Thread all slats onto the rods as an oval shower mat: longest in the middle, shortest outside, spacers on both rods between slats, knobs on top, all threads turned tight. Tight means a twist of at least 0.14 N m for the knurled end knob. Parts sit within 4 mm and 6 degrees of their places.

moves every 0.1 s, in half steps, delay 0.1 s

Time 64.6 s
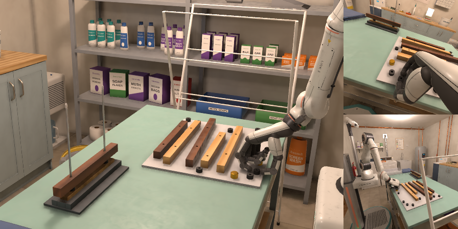C520 R572665560485594469410500544010t525544654i525590656m509562605r486557594l470556585e619513527

Rt500502500i501495500
hold
Rt500499500i500499500
Rt500500499i500498499r500500499l500500499
Rt500503498i500496498m500500496r500500496l501500496
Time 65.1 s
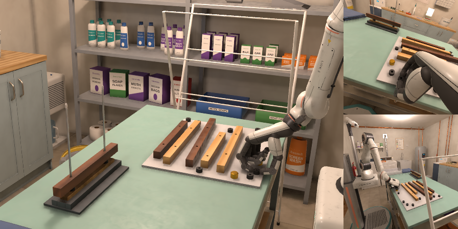C520 R572665560485594469410500544007t525545654i526585656m509562605r486557594l470556585e619513527

Rt501506498i501494497
Rt500504499i500496498m500500495r500500496l501501496
Rt500503500i500497500m500500495r500500496l501501496
Rt500502500i500498500r500500496
Rm500500496r500501496l500501497
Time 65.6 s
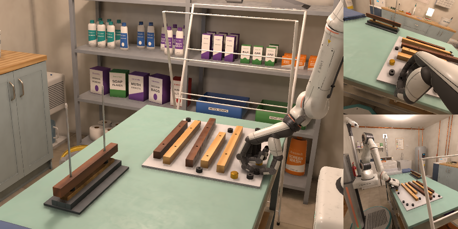C520 R572666560485594469410500544005t525546654i525584656m509562598r486557587l470557579e619513527

Rm500500496r500501497l500501497
R500496500m500501496r500501497
R500476500r499502498l500501499
R497450500
R486432498t500504499i500496498
